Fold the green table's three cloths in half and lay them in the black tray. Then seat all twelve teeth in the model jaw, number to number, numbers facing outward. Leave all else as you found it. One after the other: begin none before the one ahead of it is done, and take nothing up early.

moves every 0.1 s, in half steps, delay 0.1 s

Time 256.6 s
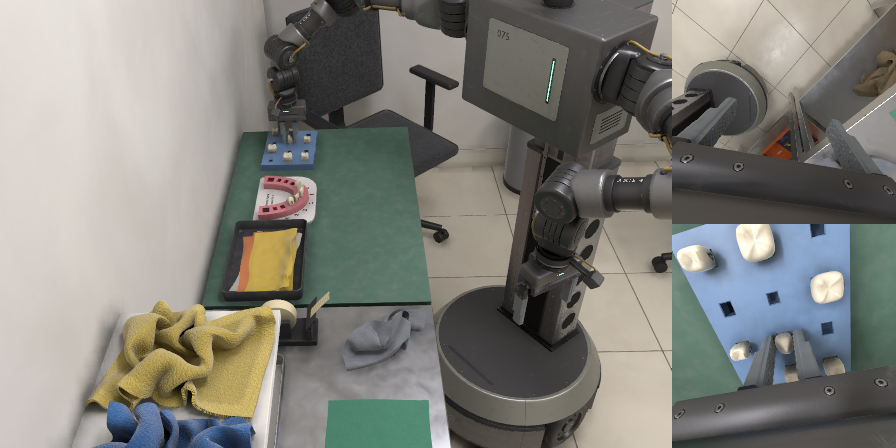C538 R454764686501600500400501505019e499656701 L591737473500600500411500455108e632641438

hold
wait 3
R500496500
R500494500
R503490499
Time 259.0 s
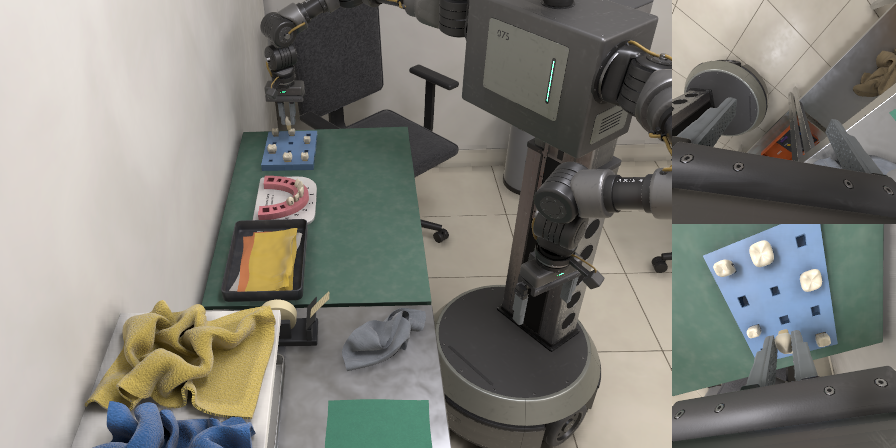C538 R454748685501600500402501519018e503652706 L591737473500600500411500455108e632641438

R501500474500538500500
R502500468500536500500
R502500463499536502500
R504498460499538502500
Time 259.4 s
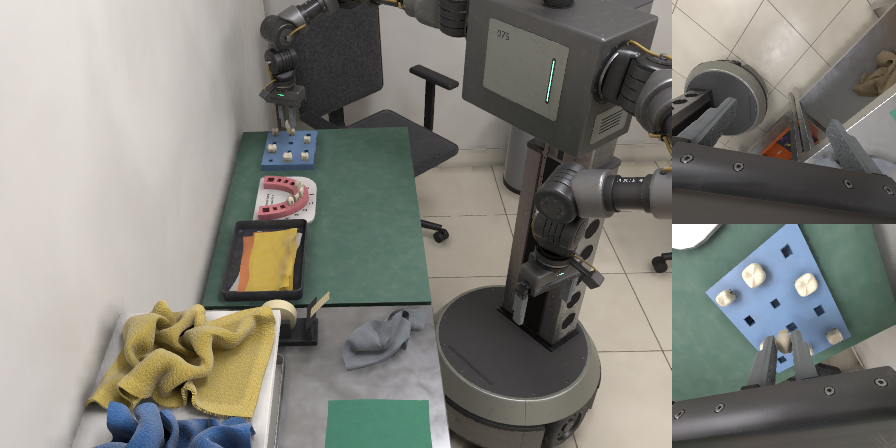C538 R454748679501600500410500544018e502652704 L591737473500600500411500455108e632641438

R504498455500538500500
R503500453501536498500
R503500448500538500500e479496479 Le499500502
R504500446500538500500
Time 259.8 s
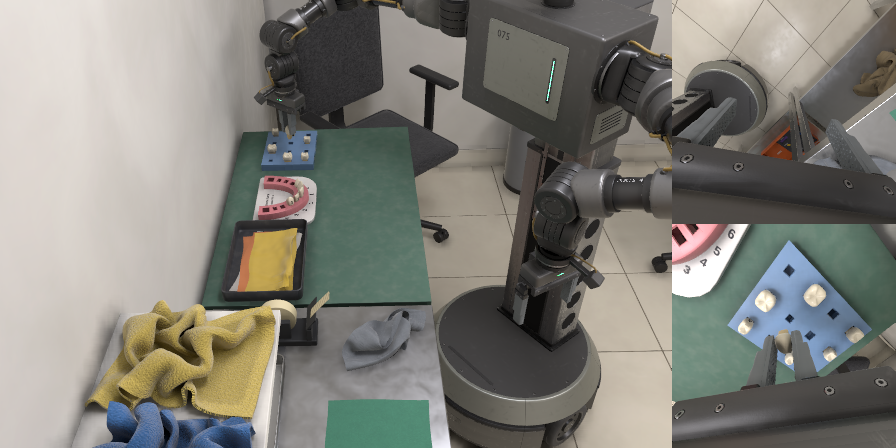C538 R455748669501600500426500567018e498652700 L591737473500600500411500455108e632641438

R504498444500538500500
R506500445500538500500
R504500444500536500500
R503500444500536500500
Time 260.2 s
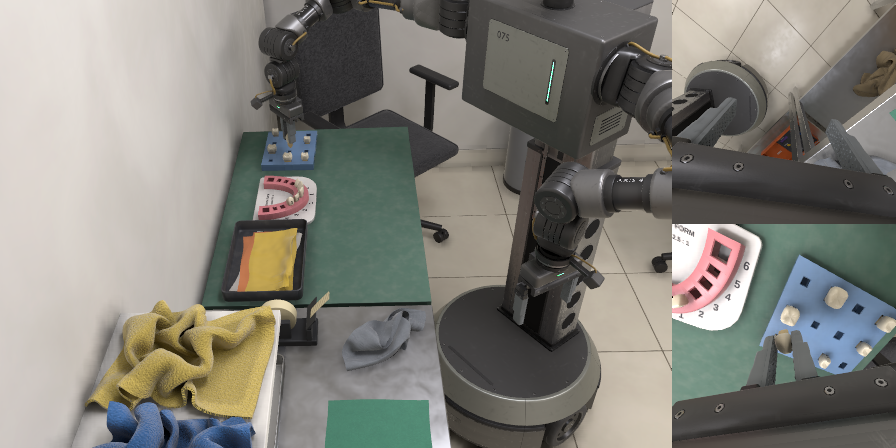C538 R456748658500600500447500585018e494652695 L591737473500600500411500455108e632641438

R504500444500538500500
R504500446500538500500
R504500446498536499500
R503500448500536500500
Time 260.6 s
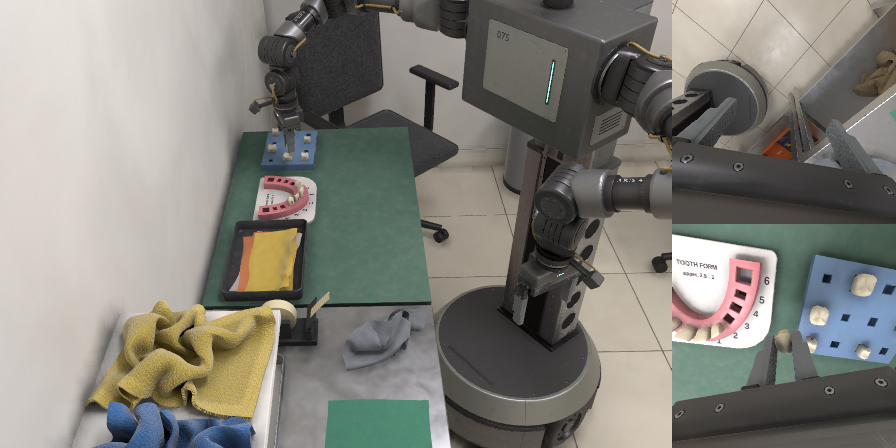C538 R457748646500600500473500596018e489653688 L591737473500600500411500455108e632641438

R504498451500538500500
R504500455500538500500
R504500460500538500500e484500473
R502500463500536500500e486496473
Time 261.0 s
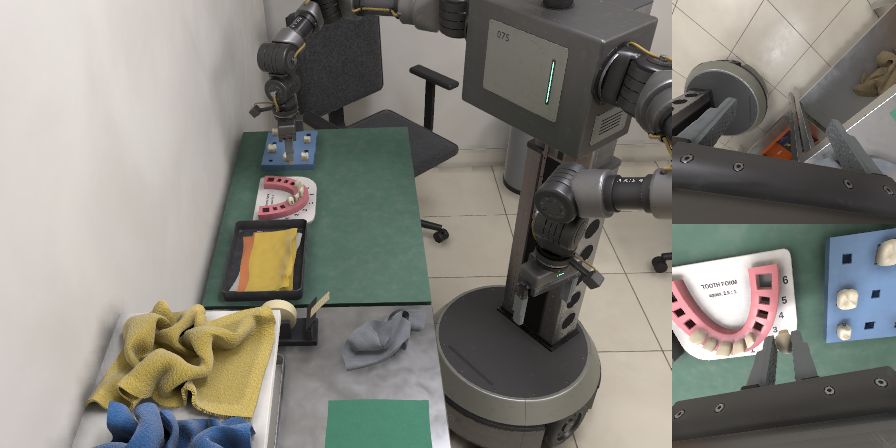C538 R458748636501600500500500600018e486654682 L591737473500600500411500455108e632642438

R500500467500538500500
R500504471500538500500
R503510479500538500500
R502514486500536500500
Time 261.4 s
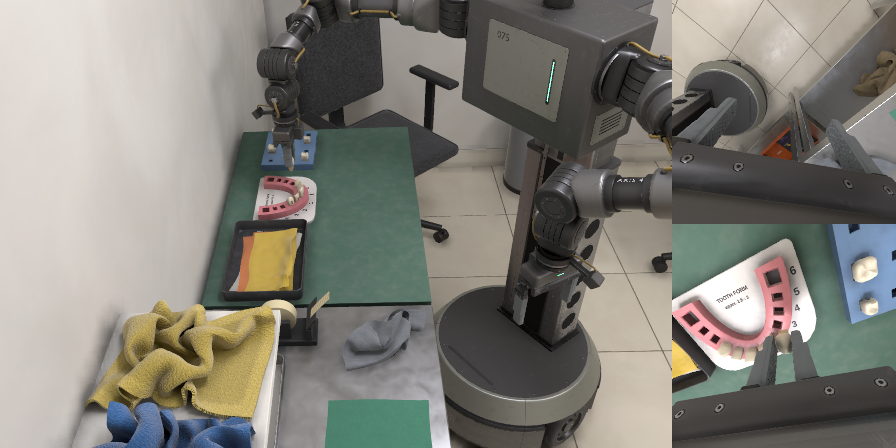C538 R458748630501600500524500597018e484654678 L591737473500600500411500455108e632641438

R500518491500536500500
R500520496500536500500
R501518498499534502500
R500518500500530500500
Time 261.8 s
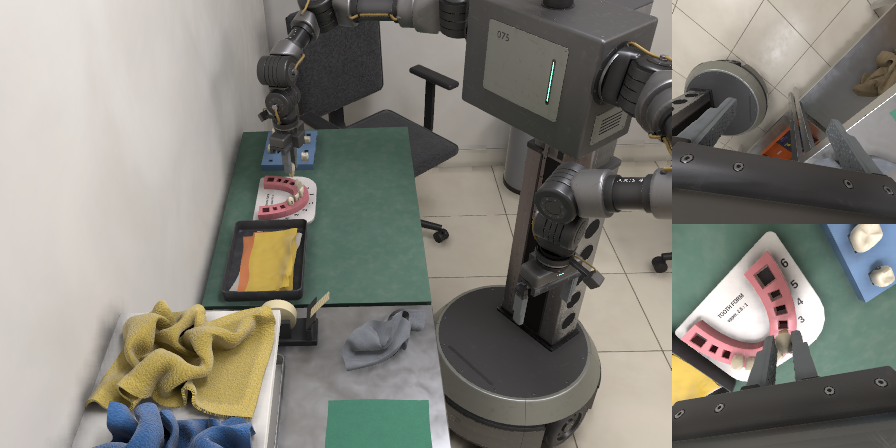C538 R458752627501600500552500585018e483658676 L591737473500600500411500455108e632641438

R499514502500518500500
R500508500
R502504501
hold
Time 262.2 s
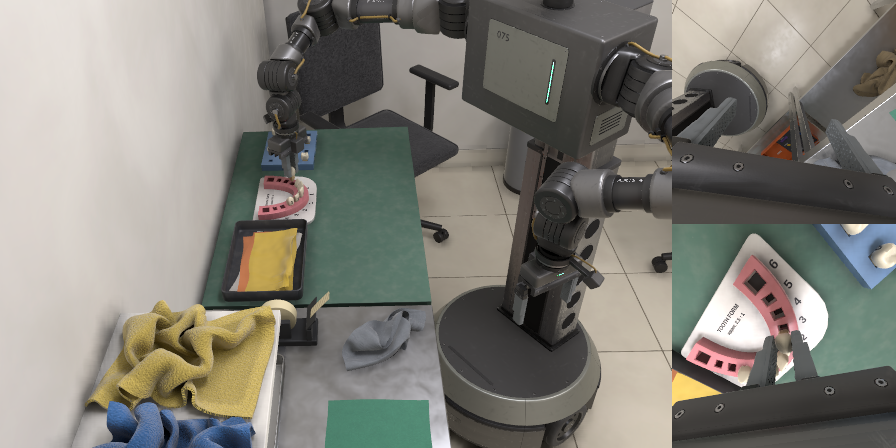C538 R458755627500600500561500579018e483659675 L591737473500600500411500455108e632641438

hold
hold
R498504499
R496508498
R498510499
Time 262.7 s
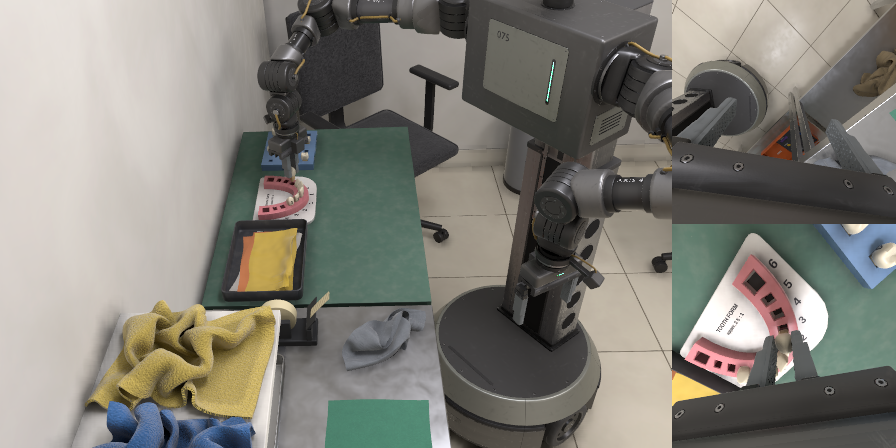C538 R458756627500600500561500579018e483659675 L591737473500600500411500455108e632641438

R500508500
hold
hold
R500500500
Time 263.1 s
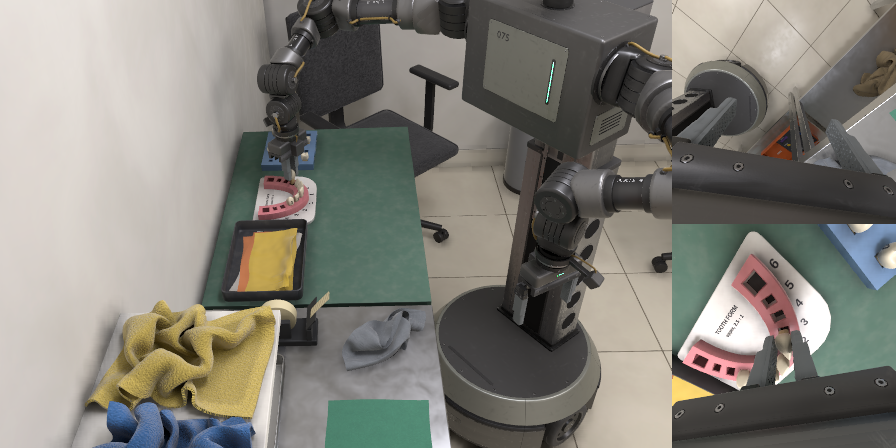C538 R458757627500600500561500579018e483660675 L591737473500600500411500455108e632641438

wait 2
R500504500
R500508500
R500510500
R500508500
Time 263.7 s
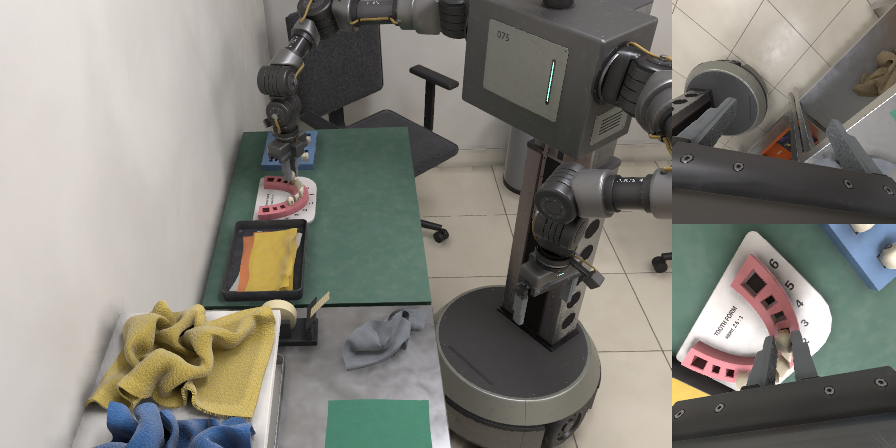C538 R458759627500600500561500579018e483661674 L591737473500600500411500455108e632641438

R500508500
R500508500
R500510500
R500510500
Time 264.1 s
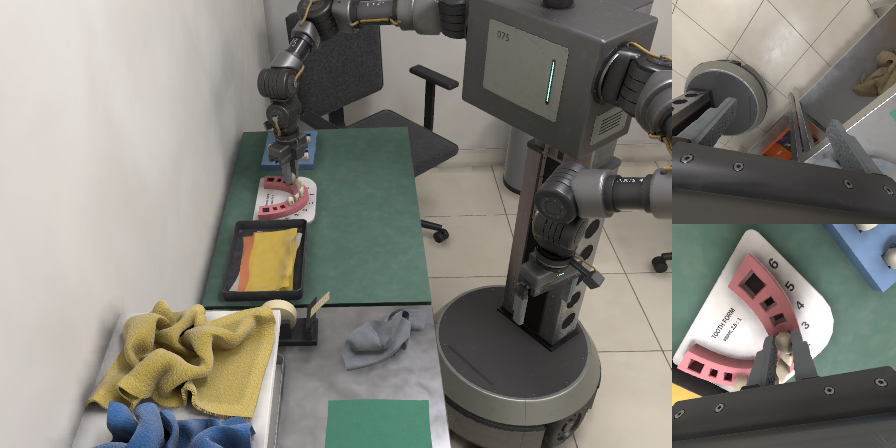C538 R458761627500600500561500579018e483662674 L591737473500600500411500455108e632641438

R500510500
R500508500
R500508500
R500508500
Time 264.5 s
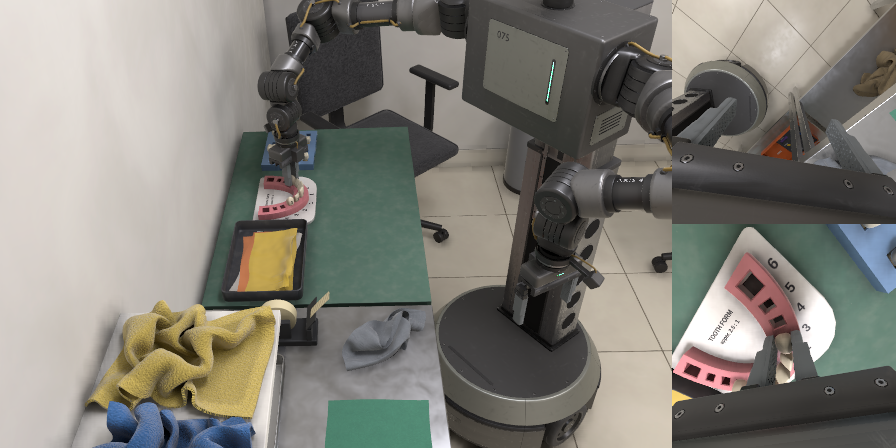C538 R458762627500600500561500579018e483662673 L591737473500600500411500455108e632641438

R500512500
R500500500
hold
hold
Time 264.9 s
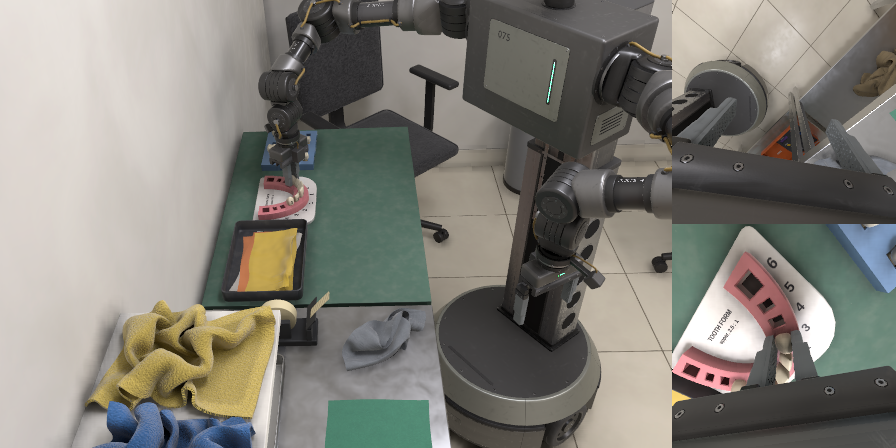C538 R458762627500600500561500579018e483663673 L591737473500600500411500455108e632641438

hold
hold
hold
R500500500500502500510
hold
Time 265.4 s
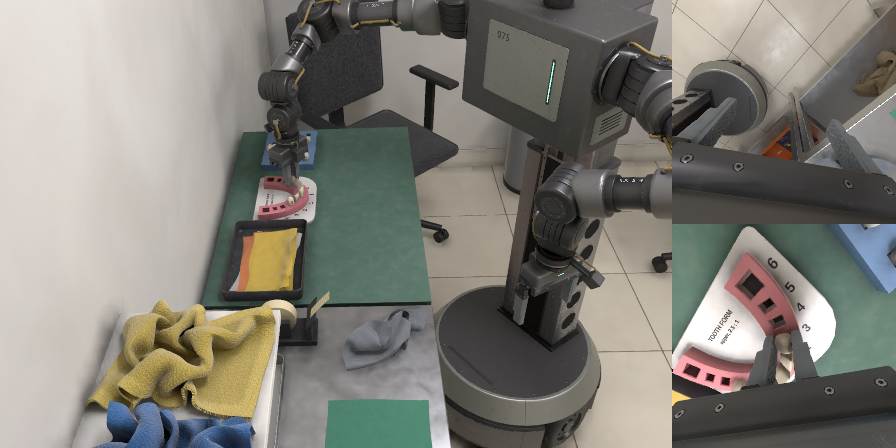C538 R458762627500600500561500579018e483663673 L591737473500600500411500455108e632641438

R500494500
R500486500
R500474500
R500468500
